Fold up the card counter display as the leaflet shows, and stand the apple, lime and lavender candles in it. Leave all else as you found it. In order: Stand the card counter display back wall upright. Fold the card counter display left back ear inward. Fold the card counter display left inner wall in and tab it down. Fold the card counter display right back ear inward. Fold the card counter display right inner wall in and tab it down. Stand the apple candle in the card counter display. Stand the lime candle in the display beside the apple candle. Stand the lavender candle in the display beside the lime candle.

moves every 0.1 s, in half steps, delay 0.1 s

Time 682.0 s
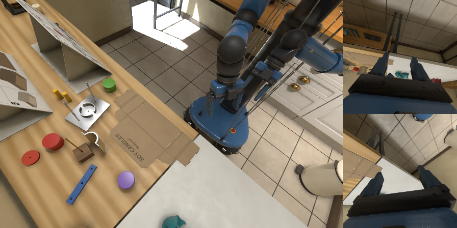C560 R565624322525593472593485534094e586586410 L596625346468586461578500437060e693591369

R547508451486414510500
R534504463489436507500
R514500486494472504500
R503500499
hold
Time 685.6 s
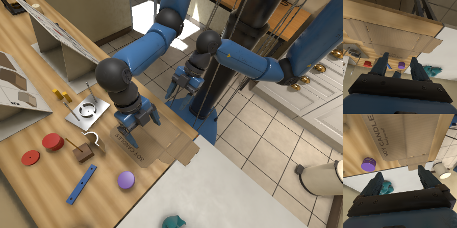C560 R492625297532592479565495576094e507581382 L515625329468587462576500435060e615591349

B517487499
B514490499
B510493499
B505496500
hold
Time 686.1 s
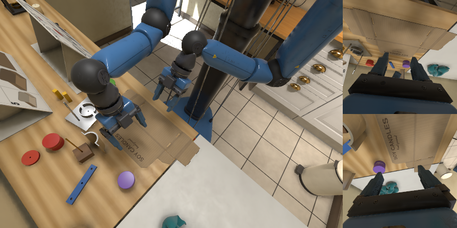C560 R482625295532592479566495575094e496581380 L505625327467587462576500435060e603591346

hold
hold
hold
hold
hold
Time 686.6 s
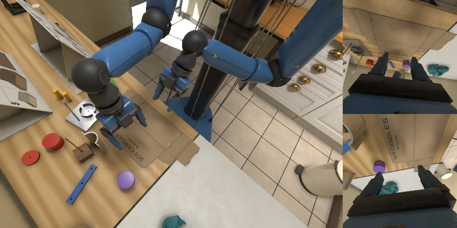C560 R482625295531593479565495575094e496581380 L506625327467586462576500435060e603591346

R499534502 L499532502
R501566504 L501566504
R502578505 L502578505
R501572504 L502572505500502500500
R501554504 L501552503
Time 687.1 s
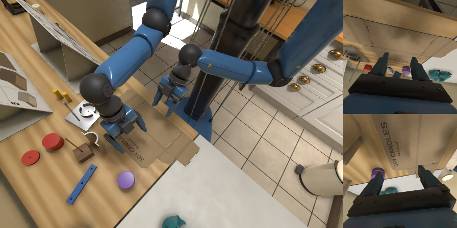C560 R482639296532592479565495575094e496582381 L506639328467586462576500435060e604591346

R499532502 L501532503
R500514500 L499514502
L502506501
R500500500
R500500500
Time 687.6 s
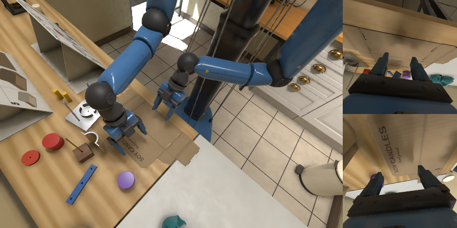C560 R482645296532592479565495575094e496582381 L506645328467587462575499434060e605591346

hold
hold
R499540502502502501500 L499540502502500501500
R501576504 L499576504
R501566504 L501566503
R499534502 L501536503
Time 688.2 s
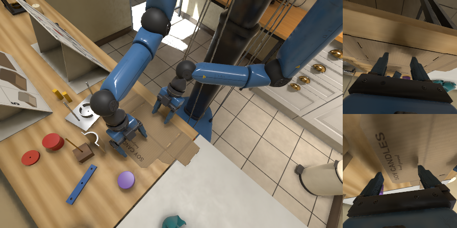C560 R482656297531593480566494575094e496581380 L506656328467587463575500434060e604591346

R502514505 L499514502
R507504509
R512504513
R512502515
R510496512 L500510500
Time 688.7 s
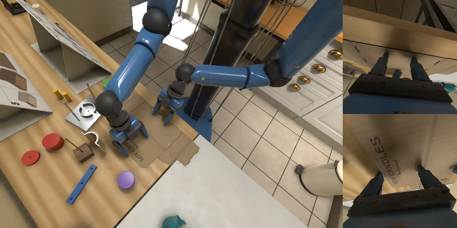C560 R483658298530593478566496575094e497582381 L506657328467586462575500434060e603591346

R509488512
R510478512
R512470515
R517458519
R523448525
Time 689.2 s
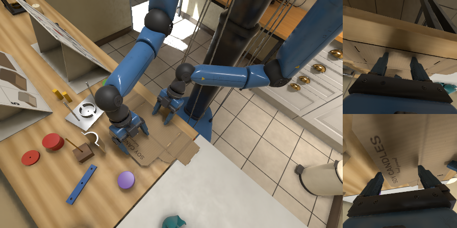C560 R484651299529593477567497575094e498584384 L506657329467587463575500434060e603591346

R531444537 L499510497
R541444546504498495500
R549454554498498495500
R550468556492500493460
R536488541496500492460
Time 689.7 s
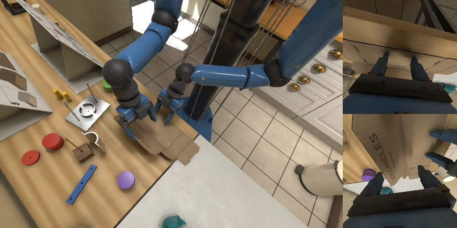C560 R492635307528592472567502575094e504588395 L506657329467587463575500434060e603591346

R518504521503498492460
hold
R508516507509498493460
R509520510511498493460
R512526513511498493460
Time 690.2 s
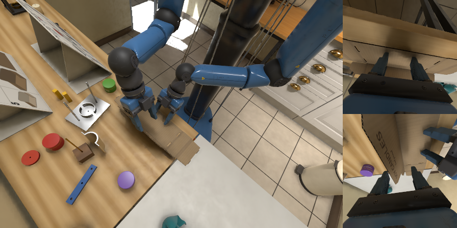C560 R493631310529590468566505575053e506590401 L506657329467587462575500434060e603591346

R512530513511500493460
R506518502505500493470
R500500500
hold
hold
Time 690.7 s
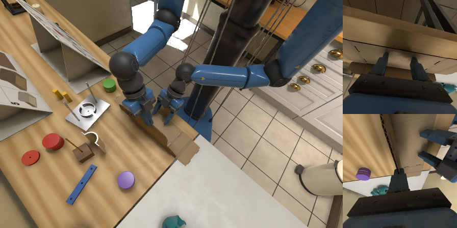C560 R495635311531591472566500575002e506590401 L506657329467587462575500434060e603591346

hold
R499506502
R499512502
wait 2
R501512503503500499500 L499496497502500501460
L501482492504502499460
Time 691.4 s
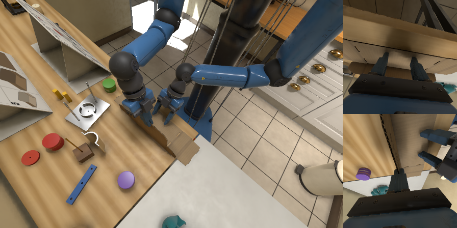C560 R495635311531591472566501575002e506590401 L506657329467587462575500434060e603591346

L513472464514504503460
L530474434525504507460
L537478420531504509464
L535478419531504507500
L533478420531506507500
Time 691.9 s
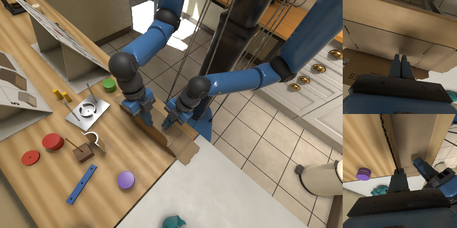C560 R495635311531591472566500575002e506590401 L512651315462590482573517433000e610590351

L531478420531506507500
L520480420530506506500
L504484423530504506500
L478490426531504507500
L456502433530506506500
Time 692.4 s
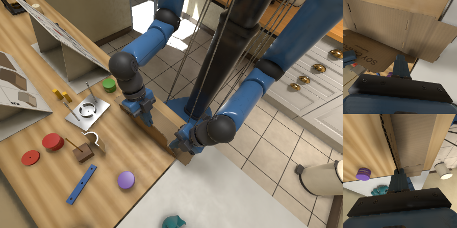C560 R495635311531591472566500575002e506590401 L517646293454588511567542439000e597591350

L462536457518504502500
L485566482
L520550505496498499500
L546518519489496500500
L547502530485494501500
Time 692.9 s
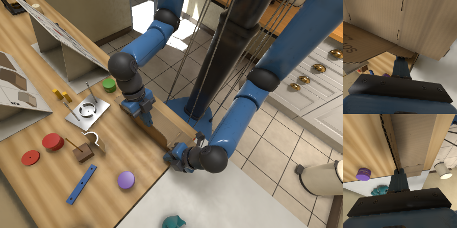C560 R495635311532591472566500575002e506590401 L514655287453586520565549442000e587591337

L534500536483492500500
L516502544480492497500
R499512502 L503502552474492495500
L491502548472494494500
L482500538472494494500
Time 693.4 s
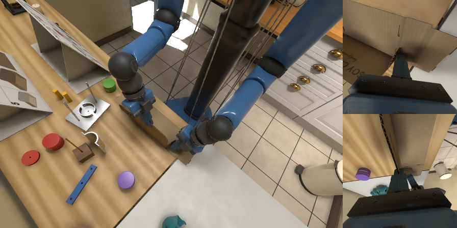C560 R495635311532591472566500575002e506590401 L520655298454589499570536438000e601591354

L473500528474494495500
L468500523478496496500
L466500513486500497500
L468500506
L473500499
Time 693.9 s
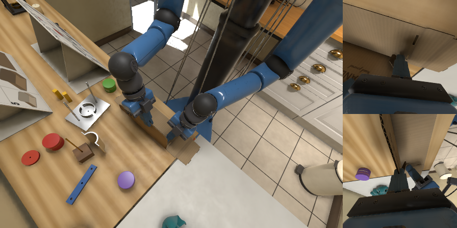C560 R495635311532591472566500575002e506590401 L513655304458588480573520435000e607590354

L480500497
hold
hold
hold
L521500495503500503500
L546500491509500503500
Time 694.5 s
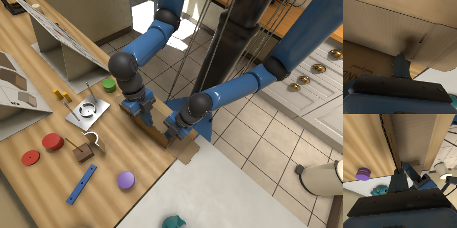C560 R495635311532591472566500575002e506590401 L510655304458589481573521435000e604591352

L550502480522504504500
L539500467527506503500
L546500459509502493500
L564500457488500481500
L574500459479500475500
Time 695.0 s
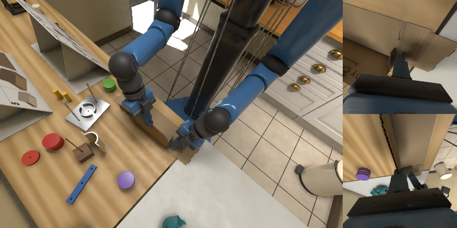C560 R495635311532591472566500575002e506590401 L522655298457590494571530437000e604590356

L577500457475500474500
L575508457478500477500
L566516458483500481500
L540520472489498490500
L512520490
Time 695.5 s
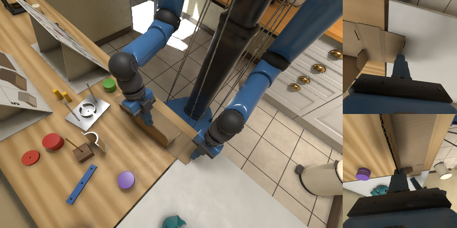C560 R495635311532591472566500575002e506590401 L542656286475594477574503433000e606590361

L497514501499500497500
L492504506
L488504509
L488502509
L492496506
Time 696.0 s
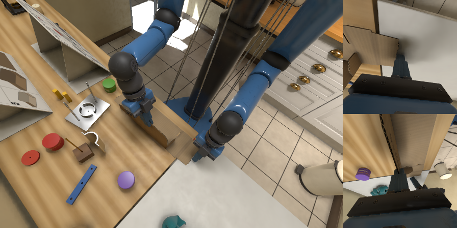C560 R495635311532591472566500575002e506590401 L543659286477594475575500434000e606590361

L492488504
L492478504
L492468506
L485456512
L479446516
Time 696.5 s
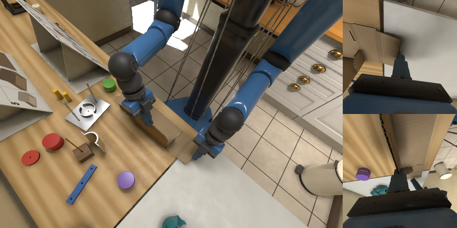C560 R495635311532591472566500575002e506590401 L542654287478594475575500434000e607589361

L473444522
L465448526
L459452532
L452458538
L448468543
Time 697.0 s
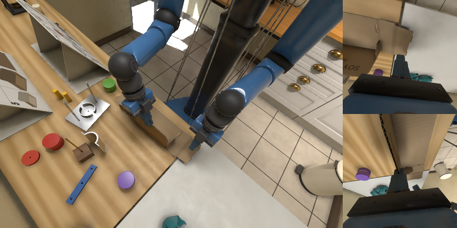C560 R495635311532591472566500575002e506590401 L535640293478594475575500434000e609589359

L446478544
L446490544
L457500536
L504498495
L554494449
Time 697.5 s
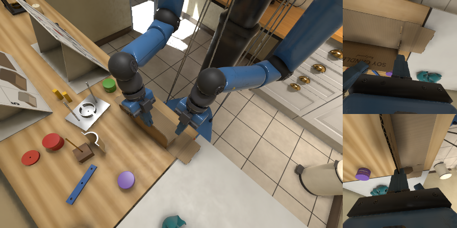C560 R495635311532591472566500575002e506590401 L522635305477594475575500434000e607590352

L577504432
L577522434
L563546442
L548564454
L526564475
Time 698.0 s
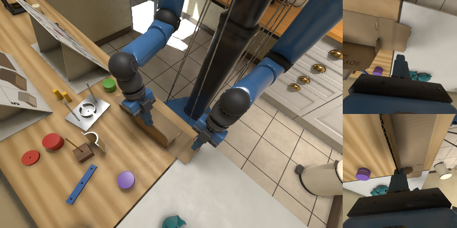C560 R495635311532591472566500575002e506590401 L539639290477594476575501434000e608589361

L506552494
L497530501
hold
hold
hold
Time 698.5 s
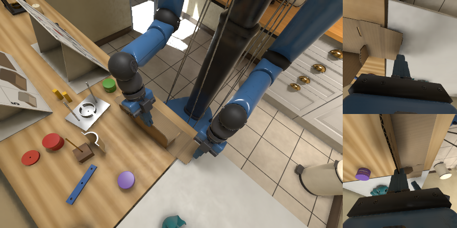C560 R495635311532591472566500575002e506590401 L542650287477594475575501434000e607589362

L507532492
L515558486
L510544489
L501516498
L492502506
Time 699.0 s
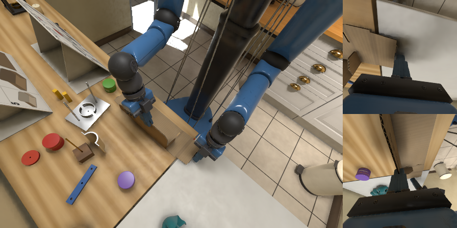C560 R495635311532591472566500575002e506590401 L544658285477594475575501434000e606590361

L488498510
L488480509
L491462507
L487450512
L481446517
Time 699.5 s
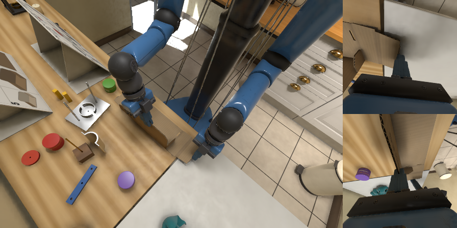C560 R495635311532591472566500575002e506590401 L542654287478594475575500434000e607589361

L475446521
L468448523
L461452531
L455458537
L449468541
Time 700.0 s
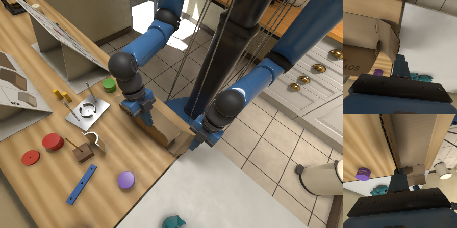C560 R495635311532591472566500575002e506590401 L535640293477594475575500434000e609589359

L446478544
L445492546
L455500537
L504498495
L554494449
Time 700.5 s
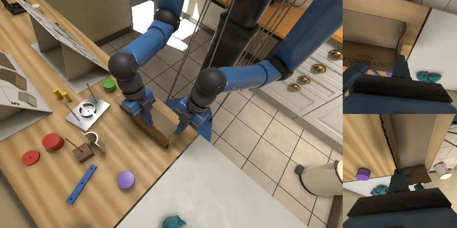C560 R495635311532591472566500575002e506590401 L522635305478594475575500434000e607590352

L576504431
L576522431
L564546440
L550566454
L526564475
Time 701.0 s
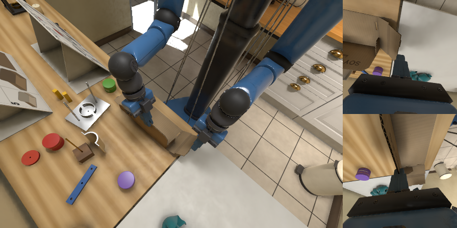C560 R495635311532591472566500575002e506590401 L539639290477594476575501434000e608589361

L506550494
L499528502
L499510502
hold
hold
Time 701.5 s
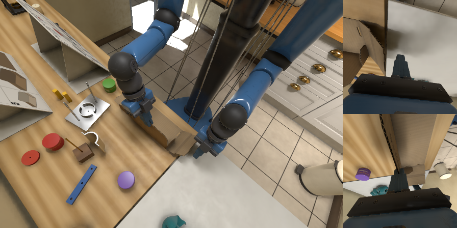C560 R495635311532591472566500575002e506590401 L542650287477594475575501434000e607589362

L481490517
L463474533
L454458539
L453450543
L450456546
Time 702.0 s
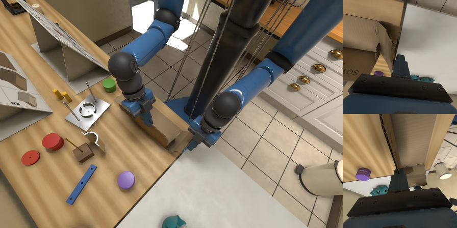C560 R495635311532591472566500575002e506590401 L534643294477594475575500434000e609589360

L448466543500500500540
L467482526500500500540
L487494508502500501540
L498500499502500501540
L501502498500500500528
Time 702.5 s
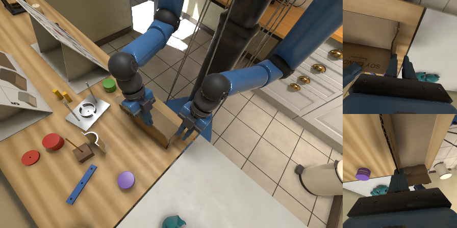C560 R495635311532591472566500575002e506590401 L526637301478594475575500434024e609590355

hold
L498500499
hold
L497502501503500503500
L488514509510500512500
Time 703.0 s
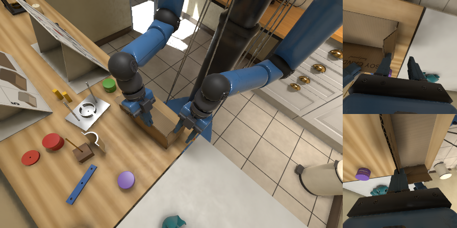C560 R495635311532591472566500575002e506590401 L526637301477594475575500434045e609590355

L479526518520500522500
L476536519525500526500
L479540516525500524500
L486538510520500520500
L491532507512500513500
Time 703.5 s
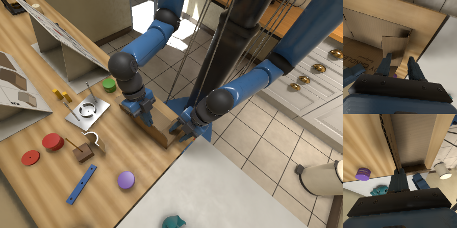C560 R495635311532591472566500575002e506590401 L521645305458591493572528437045e609590358

L494524506497500497500
L494516504481500481500
L498514499475500474500
L504514495476500472500
L507510492476500472500
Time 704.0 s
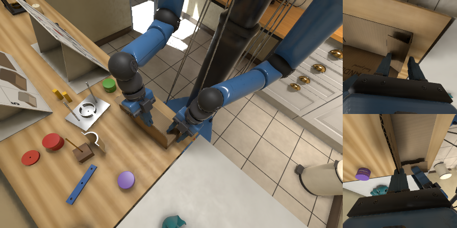C560 R495635311532591472566500575002e506590401 L520650306468593483574514435045e609590355

L508508490476500472500
L508506490477500470500
L507502492478500473500
L504500495485500482500
hold
